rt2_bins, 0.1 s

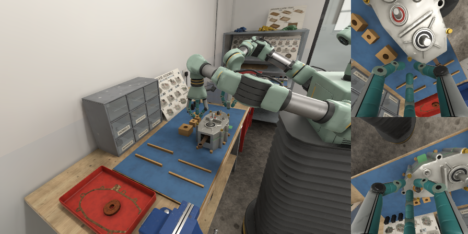R 460 -75 182, -1 0 -100, 90 44 -1, 21, tips 0 -18 146, 16 10 147, -16 9 147. L 607 58 182, -1 0 -100, -94 34 0, 21, tips 0 19 147, 16 -9 147, -16 -9 147. Base. Camera 461 789 567, 30 -83 -47, -95 -31 -6

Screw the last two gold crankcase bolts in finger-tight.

0 128 128 122 128 127 128 217 128 128 128 128 128 128 128 128 128 128 128 123 128 128 128 216 128 128 128 128 128 128 128 128 128 128 128 128
